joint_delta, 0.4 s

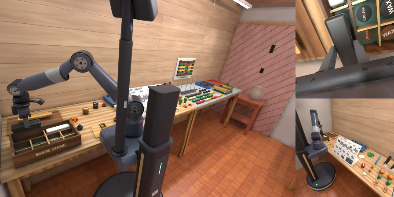R joints -62 53 59 -8 63 -28, 361 509 150, 14 2 -99, -99 -5 -14, 41. Torso joints 505. Base. Camera -588 481 688, 68 -62 -39, -62 -77 12

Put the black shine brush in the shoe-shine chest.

R501532512497456506492
